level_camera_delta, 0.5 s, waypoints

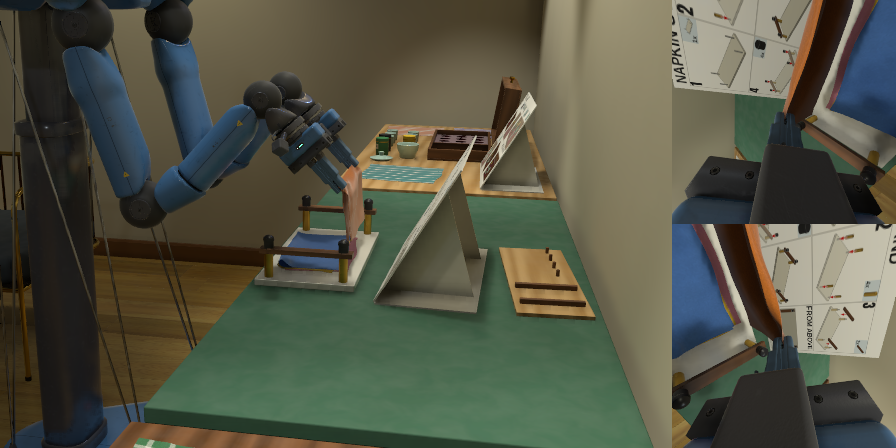R 10 340 1581, 68 73 -9, 72 -68 -9, 2. L 41 340 1813, 68 73 -9, -73 68 10, 2. Base. Camera 1338, 0 26 97, 100 -2 0

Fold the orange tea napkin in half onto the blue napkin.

R506536502500501499498 L504536504500501498499 B500500500
